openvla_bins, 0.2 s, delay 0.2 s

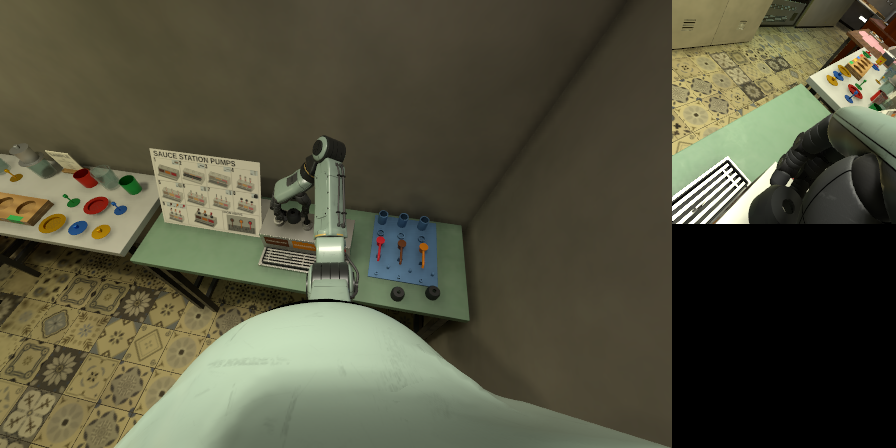R -137 -32 894, 1 56 83, -100 8 -4, 39, tips 20 28 148, 31 86 150, 8 86 150, -13 52 68. Base. Head -8 56. Camera 945, 0 -56 -83

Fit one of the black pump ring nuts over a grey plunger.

110 119 135 128 117 113 53 127 127 128 128 128 128 128 129 128 128 128 128 128 128 128 128 128
